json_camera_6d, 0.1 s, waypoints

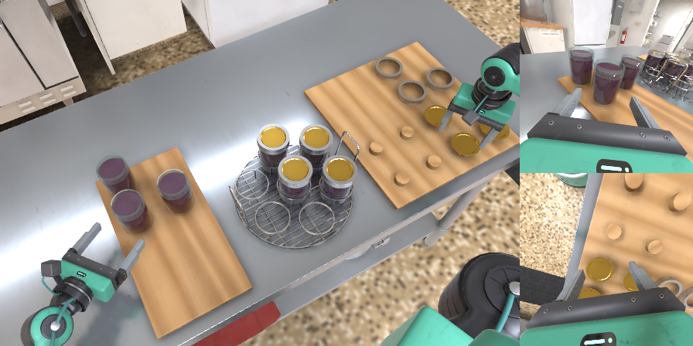R 463 -89 978, 1 52 86, -85 -44 27, 84. L -291 133 878, 36 -66 66, 93 31 -20, 92. Base. Camera 882, -2 -52 -86
{"right": {"position": [0.463, -0.089, 0.978], "rotation": [-0.520, 0.732, -0.440, -0.854, -0.442, 0.274], "gripper": 0.084}, "left": {"position": [-0.291, 0.133, 0.878], "rotation": [0.070, -0.690, -0.721, 0.930, 0.306, -0.203], "gripper": 0.092}, "base": [0.000, 0.000, 0.000]}

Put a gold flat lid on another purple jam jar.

{"right": {"position": [0.489, -0.091, 0.989], "rotation": [-0.526, 0.732, -0.434, -0.850, -0.442, 0.286], "gripper": 0.084}, "left": {"position": [-0.291, 0.133, 0.878], "rotation": [0.073, -0.694, -0.716, 0.928, 0.310, -0.206], "gripper": 0.092}, "base": [0.000, 0.000, 0.000]}
